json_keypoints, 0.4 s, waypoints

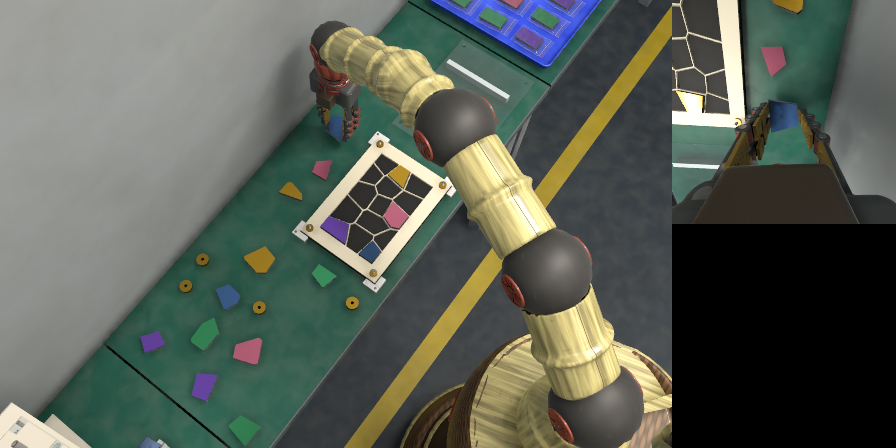R 632 -447 62, 0 0 -100, 99 -14 0, 47. Base. Camera 261 308 1520, 18 -34 -92, -92 -40 -3
{"arm": {"points": [631.4, -447.6, 181.9, 598.8, -442.7, 61.8, 664.8, -451.9, 62.0]}, "base": [0.0, 0.0, 0.000]}

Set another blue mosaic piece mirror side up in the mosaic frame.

{"arm": {"points": [608.2, -405.6, 186.7, 590.6, -379.1, 66.8, 625.0, -431.8, 66.7]}, "base": [-0.1, 0.1, 0.000]}
